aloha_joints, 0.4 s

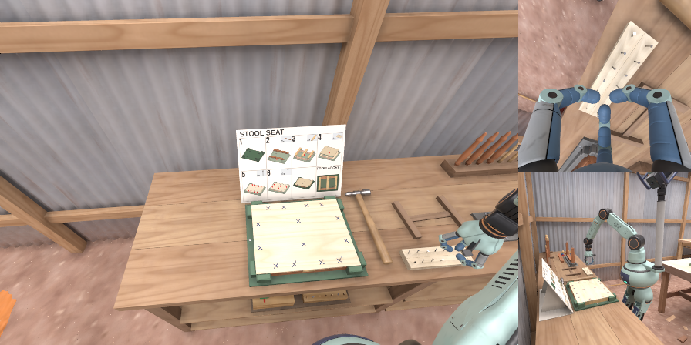R joints 56 44 100 7 35 -61, 279 -430 873, -1 1 -100, 100 -1 -1, 16, tips 0 -16 133, 14 8 133, -13 8 132. Torso joints 313. Base. Head -5 48. Camera 47 202 1564, 67 -6 -74, -9 -100 0
[0.975, 0.766, 1.740, 0.129, 0.606, -1.073, 0.11, 0.000, -0.016, 0.133, 0.014, 0.008, 0.133, -0.013, 0.008, 0.132, 0.313, 0.000, 0.000, 0.000, -0.086, 0.839]

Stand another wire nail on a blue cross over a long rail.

[0.969, 0.841, 1.732, 0.134, 0.530, -1.075, 0.11, 0.000, -0.016, 0.132, 0.014, 0.008, 0.133, -0.013, 0.008, 0.132, 0.313, 0.000, 0.000, 0.000, -0.086, 0.839]
